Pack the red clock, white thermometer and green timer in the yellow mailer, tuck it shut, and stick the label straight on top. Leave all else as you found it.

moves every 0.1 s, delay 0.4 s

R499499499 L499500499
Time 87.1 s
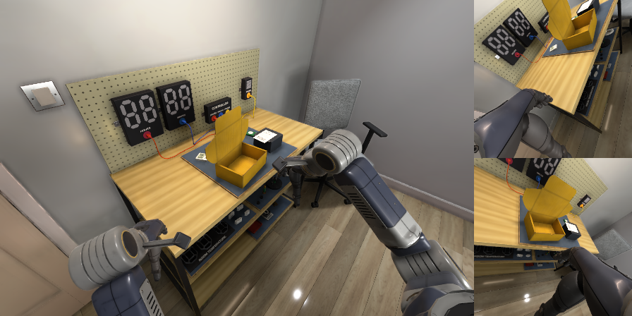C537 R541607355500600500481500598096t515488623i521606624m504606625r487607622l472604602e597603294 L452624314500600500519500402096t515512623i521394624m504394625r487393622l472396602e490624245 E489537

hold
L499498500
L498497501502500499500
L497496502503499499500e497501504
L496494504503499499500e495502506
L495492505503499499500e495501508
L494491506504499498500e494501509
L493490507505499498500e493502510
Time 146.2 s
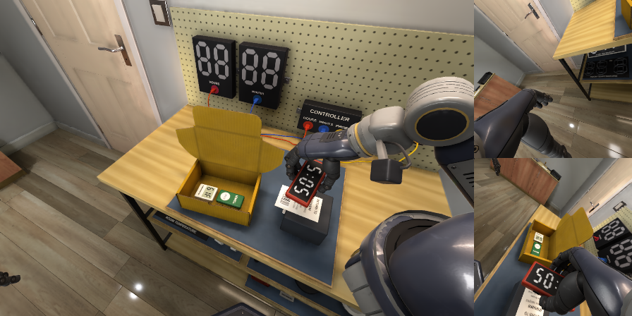C545 R539585316500600500418500557049t515510625i521574625m504574625r487575621l472588610e618576271 L389616261500600500534500406096t515512623i521394624m504394625r487393622l472396602e420627201 E480546

L499500499 B493557434
B494561429
B494562426
B494562426
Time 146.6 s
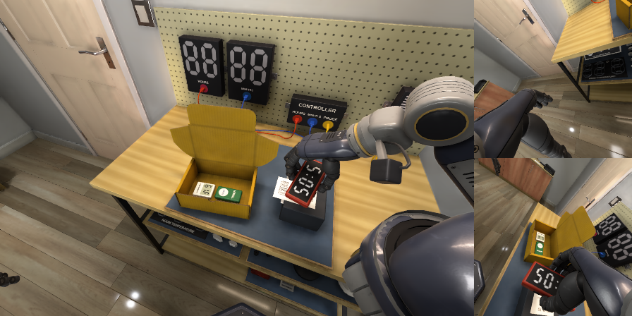C545 R539585316500600500418500557049t514510624i521574625m504574625r487575621l472588610e617576269 L389616261500600500534500406096t515512623i521394624m504394625r487393622l472396602e418627201 E480546

B494561428
Rt501520498i500489498 B494557433
B495550440
B495542449
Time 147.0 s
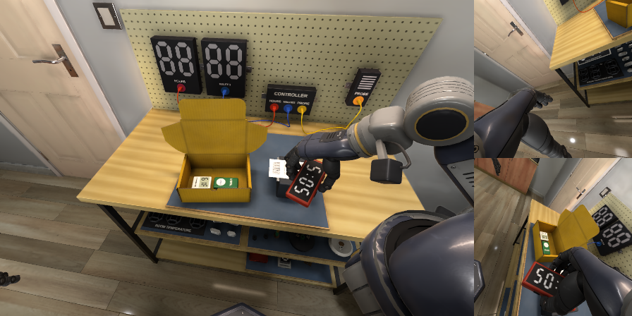C545 R539585317500600501418500557049t514510624i521574625m504574625r487575621l472588610e617577268 L390616262500600500534500406096t515512623i521394624m504394625r487393622l472396602e418627202 E480546

B496534460
B497524473
R502500500 B498512486
hold
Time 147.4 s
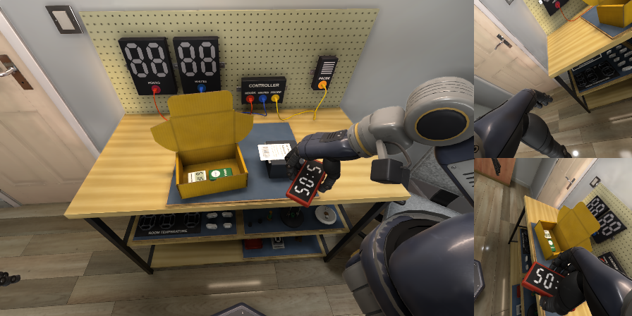C545 R540585317500600501418500557049t514510624i521574625m504574625r487575621l472588610e619577271 L390616262500600500534500406096t515512623i521394624m504394625r487393622l472396602e420627202 E480546

hold
Rt502520498
hold
hold
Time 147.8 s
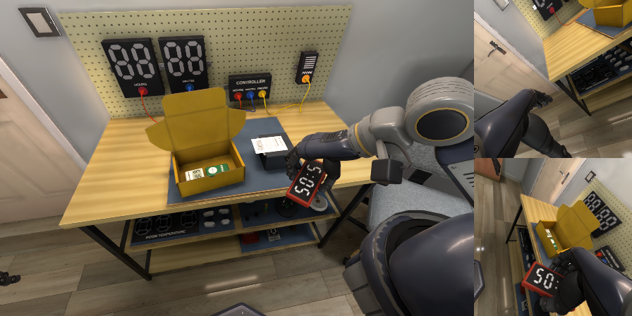C545 R540585317500600501418500557049t514510624i521574625m504574625r487575621l472588610e620577273 L390617262501600500534500406096t515512623i521394624m504394625r487393622l472396602e423627202 E480546

hold
hold
hold
R492503505500502501500
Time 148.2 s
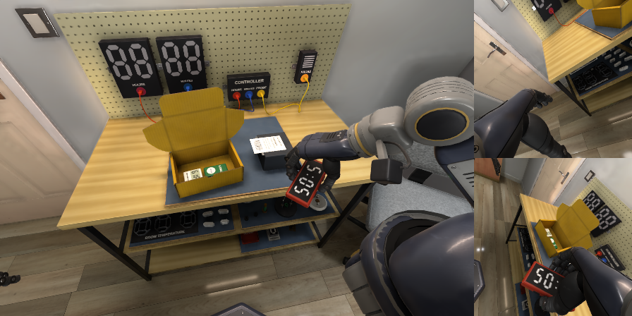C545 R539585316500600500418500557049t515510624i521574625m504574625r487575621l472588610e619576273 L390616261500600500534500406096t515512623i521394624m504394625r487393622l472396602e421627201 E480546

R483507511499505502500
R474512518499507503500
R468515523499508504500
R465516525499509504500
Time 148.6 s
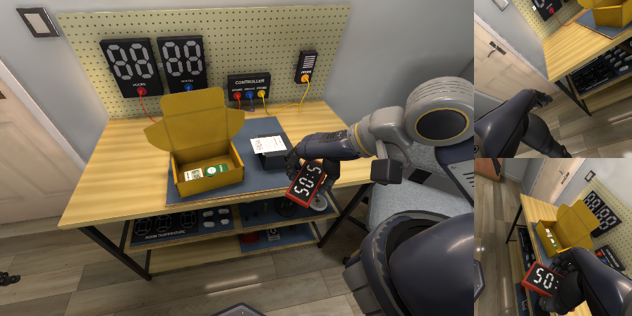C545 R538586317499600500419499558049t515510624i521574625m504574625r487575621l472588610e619576274 L390616262500600500534500406096t515512623i521394624m504394625r487393622l472396602e421627201 E480546

R464515525500510504500e484494538
R463515526500510504500e482494538
R463514526500510504500e476497539
R463513527499510504500e474499538
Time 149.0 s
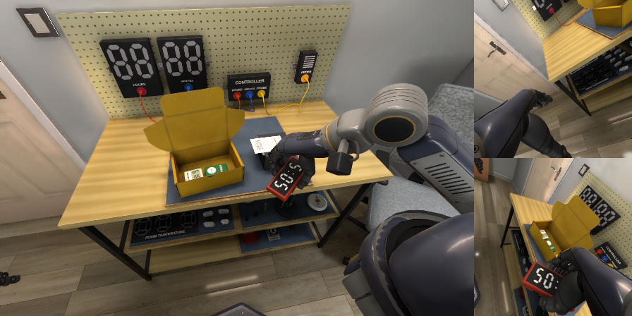C545 R525592327494600498426497567049t515510624i521574625m504574625r487575621l472588610e615575288 L390616261500600500534500406096t515512623i521394624m504394625r487393622l472396602e421627201 E480546

R462513527499510504500
R461511526499511503500
R461510525499512503500
R460509525499512503500
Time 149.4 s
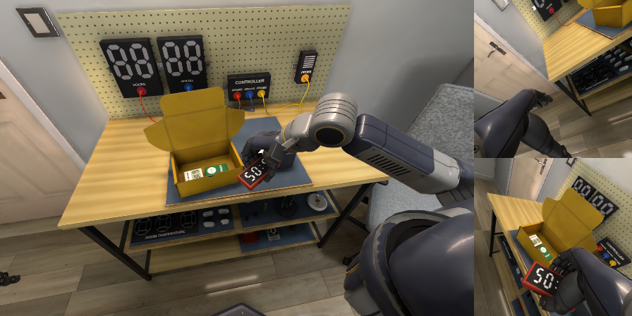C545 R510598337489599498436495576049t515510624i521574625m504574625r487575621l472588610e605573305 L390616261500600500534500406096t515512623i521394624m504394625r487393622l472396602e421628201 E480546

R460507525498511502500e459499528
R462506525498511502500e458496524
R465505523498510501500e459496520
R474507517498508501500e469500513
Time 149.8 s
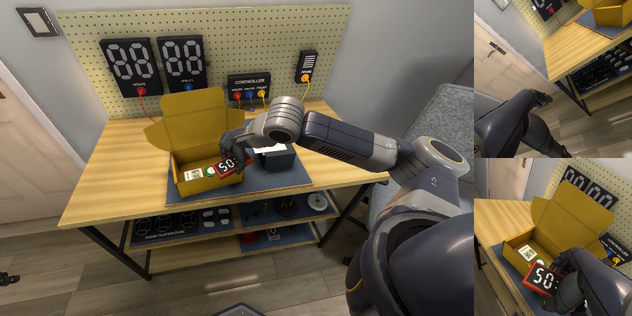C545 R493603349485599497449494586049t515510624i521574625m504574625r487575621l472588610e589573320 L390616261500600500534500406096t515512623i521394624m504394625r487393622l472396602e421627201 E480546

R484507510499507501500
R494504504
R499501501
hold
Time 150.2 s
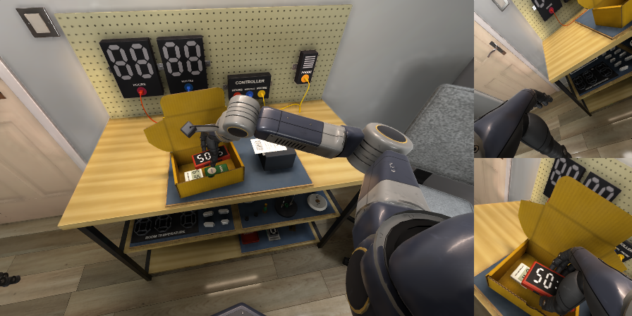C545 R477607359482598496463497593049t515510624i521574625m504574625r487575621l472588610e572572328 L390616261500600500534500406096t515512623i521394624m504394625r487393622l472396602e422627201 E480546

hold
hold
hold
hold
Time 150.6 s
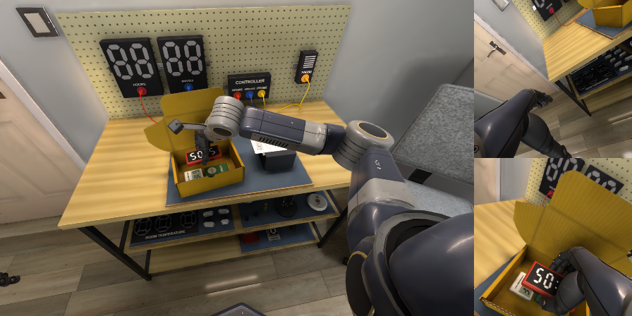C545 R474609361481598496467497594049t515510624i521574625m504574625r487575621l472588610e570573329 L390616261500600500534500406096t515512623i521394624m504394625r487393622l472396602e422627201 E480546

R502498499
hold
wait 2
R500511499499500500500
R500524499
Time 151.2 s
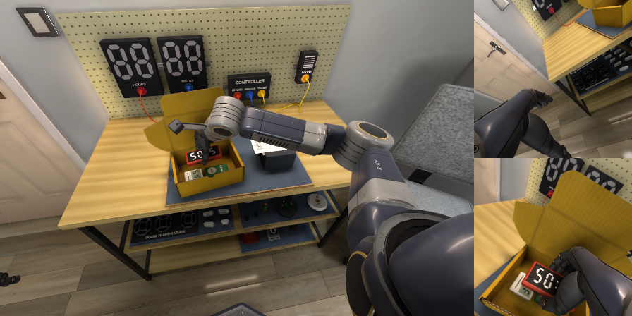C545 R474608361481598496467497594049t515510624i521574625m504574625r487575621l472588610e570573329 L390616261500600500534500406096t515512623i521394624m504394625r487393622l472396602e422628201 E480546

R500530499
R501530499e502515496
R501525499e501510497
R501517499
R500512499
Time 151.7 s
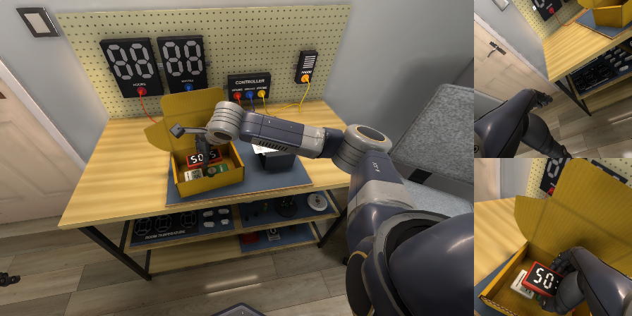C545 R474615361482598495467498594049t515510624i521574625m504574625r487575621l472588610e570578328 L390616261500600500534500406096t515512623i521394624m504394625r487393622l472396602e422627201 E480546

R500509499t500516499i500491499m501495499r500499500
R500504499t500505500i500497500m500498500
Rt500499500i500501500m500501500r500501500
Rt500498500i500502500m500502500r500502500l500502499
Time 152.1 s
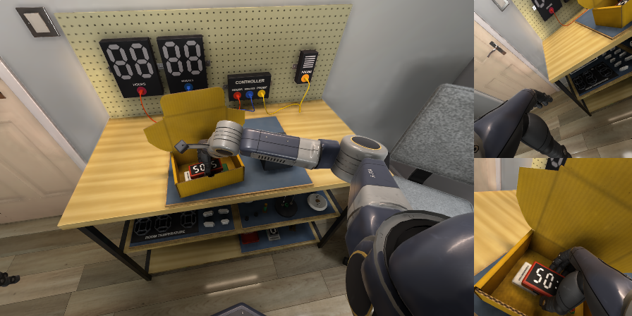C545 R474625361482598495467498594049t515510624i521574625m504574625r487575621l472588610e571582327 L390616261500600500534500406096t515512623i521394624m504394625r487393622l472396602e422627201 E480546

Rt500497500i500504500m500503500r500504500l500504499
Rt500496500i500504500m500504500r500505500l500505498
Ri500508500m500508500r500508500l499506498
Rt500501500l500503499
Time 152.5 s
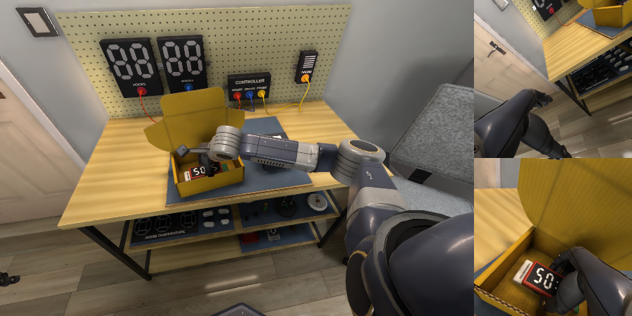C545 R474627361481598495467498594053t515508625i521576626m504576626r487576621l472588610e571583327 L390616261500600500534500406096t515512623i521394624m504394625r487393622l472396602e422627201 E480546

Rt500504500l500501500
Rr500502500l500497501
Rl500496501
Rl499498500
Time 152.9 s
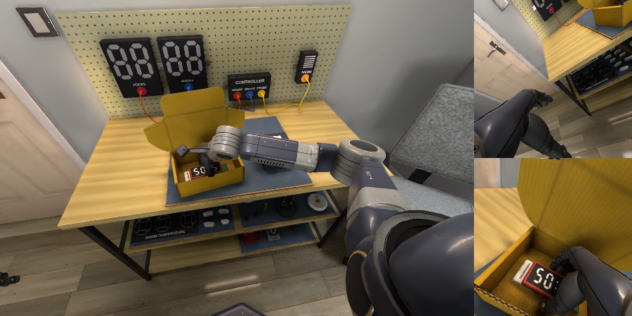C545 R474627361481598495467498594062t515505625i521582626m504582626r487582621l472592608e571583327 L390616261500600500534500406096t515512623i521394624m504394625r487393622l472396602e422627201 E480546

Rl500499500
R501498500l500499500 L501499501t500496501i500504501m500504500r500504500l500503502
R501488500 L503498510501500497500t500489501i500512501m500512500r500512500l500509505
R501476499 L505496522503500494500i500513501m500512500r500512500
R500466499e499480506 L508494534505500492500t500487500i500512500m500512500r500512500l501509504
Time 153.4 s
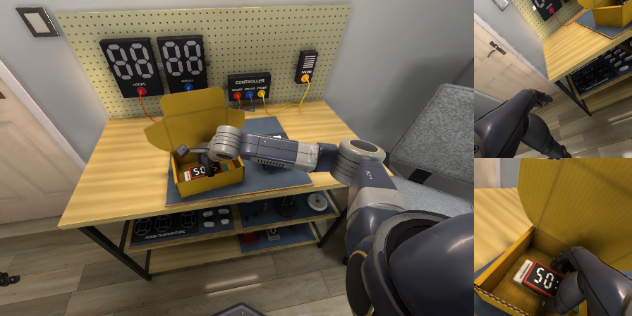C545 R474627361482598495467498594061t515508625i521585626m504584626r487585621l472589609e571583327 L390616261500600500534500406096t515512623i521394624m504394625r487393622l472396602e422627201 E480546

R501461500500500501500t500504500i500497500m500495500r500496500l500495500e499477506 L510492542506500490500t500488500i500511500m500512500r500512500l501510503
R505465500499500503500t500511500i500489500m500488500r500488500l500488500 L511491546506500488500t500487500i500511500m500512500r500512500l501510502
R511474500498500505500t500511500i500489500m500488500r500488500l500488500 L511491548506500488500t500486500i500511500m500512500r500512500l500512501
R525482502497501508500t500511500i500488500m500487500r500488500l500488500 L512491548507500488500t500488500i500511500m500512500r500512500l500512500
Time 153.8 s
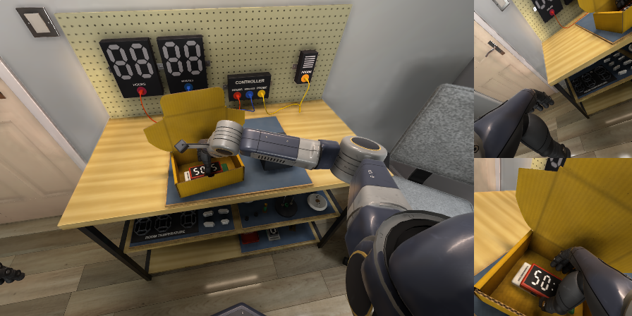C545 R474620361481598495467498594061t515509625i521585626m504584626r487585621l472587609e570578328 L391615268506600503534500406081t515502624i521407626m504405625r488405622l472404607e416626203 E480546

R538487505496502511500t500510500i500488500m500494500r500489500l500490500 L512491547507500488500t500490500i500512500m500512500r500512500l500512500e485492522
R547489508495502513500t500510500i500494500m500494500r500495500l500495500 L513490547506499488500t500491500i500513500m500512500r500512500l500512500
R550490510494501514500t500504500i500495500m500496500r500496500l500496500e543520465 L514490547506499488500t500491500i500506500m500507500r500505500l500505500
R550491515494502515500m500499499e535520465 L514490547506499488500t500492500i500506500m500505500r500505500l500505500
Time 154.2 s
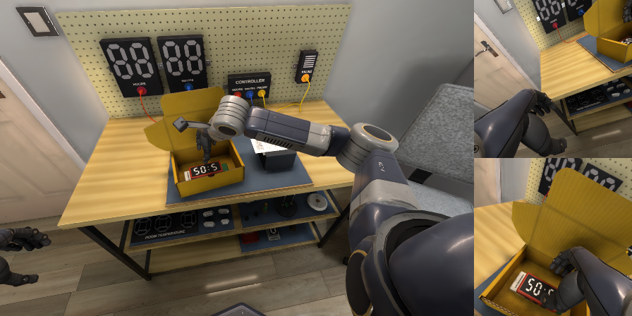C545 R477606361476597494467498595040t515518625i521575626m504573626r487574621l472576609e577575326 L397611289524597511534502406051t515486624i521421626m504420625r488419622l473418609e406622213 E480546

R549491519495503515500t500505499i500495499m500498499e527520467 L514489546506499487500t500497500m500504500r500504500l500503500
R546491523495503516500t500502500i500499500m500499500e517519473 L514489546505499487500i500502500m500501500
R543490528495502516500 L515489545505499487500t500494498i500504498m500503499
R536491534495502516500 L516488545505498487500t500498500i500500499m500501500
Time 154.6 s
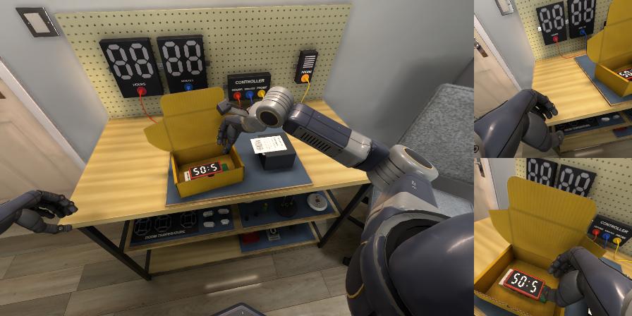C545 R496602365457589487470500596023t515527625i521566626m504565626r487566621l472568609e595584312 L403607311541589519535504406027t515475624i521433626m504432625r488431622l473430609e399618224 E480546

R527491538495502516500i500501500 L516487545505498487500i500499500
R513492540496501516500 L516487545505498488500i500498501
R501493538496501515500 L516487544504498488500
R491495526497500511500e482498518 L516488542504498488500e503489528
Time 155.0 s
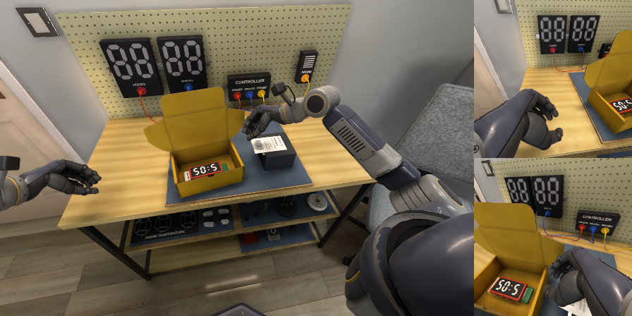C545 R515597377436575483474500597020t515529625i521564626m504565625r487565621l472567609e599592303 L410602332558578525537503407019t515470624i521437625m504436625r488435622l473433609e397614237 E480546

R487497513498500508500 L515489539504498489500e504490525
R491498503 L514491528504498491500
L512494517503499493500
L507497508
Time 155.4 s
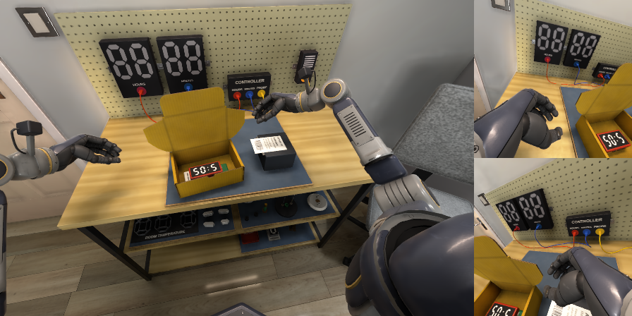C545 R519593393420557479476501597020t515529625i521564626m504564626r487565621l472567609e591592310 L418596352571564530539500408020t515470624i521436625m504436625r488435622l473433609e398610250 E480546

hold
R499500499
hold
L500500498
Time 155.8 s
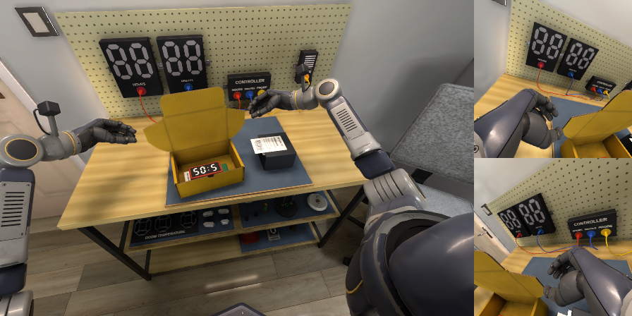C545 R516593395418553478475501597020t515529625i521564626m504564626r487565621l472567609e590593311 L424592364578553534540499408020t515470624i521436625m504436625r488435622l473433609e400608256 E480546

hold
hold
hold
hold
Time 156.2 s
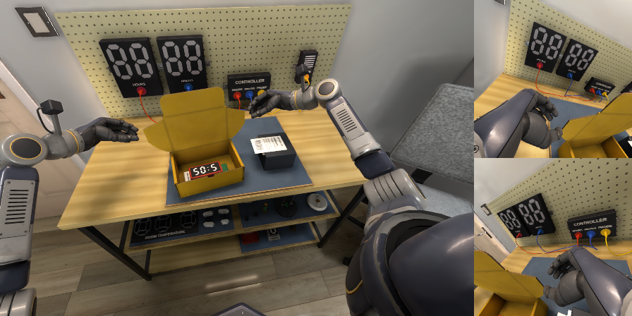C545 R516593395418553479475501597020t515529625i521564626m504564626r487565621l472567609e590593311 L425593364578553534541500409020t515470624i521436625m504436625r488435622l473433609e401608256 E480546

R492498495501501500500 L507499500500499500500
R485497491501502500500 L514499501
R482498490 L518500503
R482499492t500505500i500495500m500495500r500496500l500495500 L518500504t500496500i500504500m500504500r500504500l500504500
R482499494t500506500i500494500r500495500 L517499505t500495500i500505500m500505500r500505500l500505500
R485499494t500506500i500494500m500494500l500494500 L514499504t500495500i500505500m500505500r500505500l500505500
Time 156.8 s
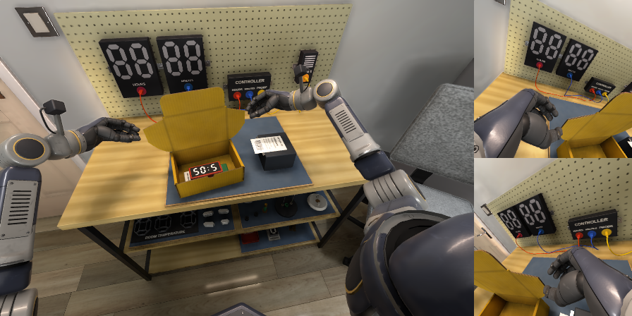C545 R512593394418553480477500597020t515529625i521564626m504564626r487565621l472567609e590594310 L428592364577553535541500409020t515470624i521436625m504436625r488435622l473433609e401609256 E480546

R491499496t500506500i500493500m500494500r500495500l500494500 L509499502t500495500i500505500m500505500r500505500l500505500
R497499497t500506500i500494500m500494500r500495500l500494500 Lt500495500i500505500m500505500r500505500l500505500
Rt500506500i500493500m500494500r500495500l501494500e501498501 Lt500495500i500505500m500506500r500505500l500505500
Rt500506499i500495499m500495499r500495500l501495500 Lt500495500i500506500m500506500r500506500l500505500
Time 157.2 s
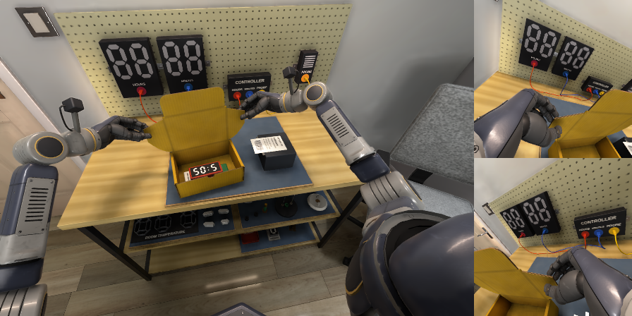C545 R505592391418553480477500597010t515534625i521559626m504560626r487561621l472562609e588595311 L435592367577553535541500409011t515466624i521440625m504440626r488440622l472437609e403609259 E480546

Rt500505498i499497498m500499499r500492500l500494500 Lt500498500m500503500r500506500l500506500
Rt501509496i499495497m500498498 Lt500495498i500502499m500501499r500502499l500505500
Rt501514494i499496497r501498499 Lt501489496i500502498m500501498r500502499
Ri500497498r501498499 Lt501486495i500503498r500503499
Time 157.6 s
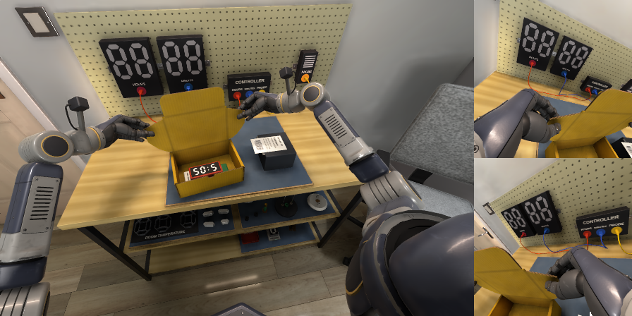C545 R504592391417553480477500597000t515538625i521553627m504554626r487555622l472554609e589594311 L435592367577553535541500409001t515462625i521446626m504446626r487445622l472443609e404609259 E480546

Lt501488495m500502498r501502499
Rt501512496m501498499r500498499 Lt501488496i499506498m500504499r501503499l500502500
Ri500494498
L499499498500499500500t501489497
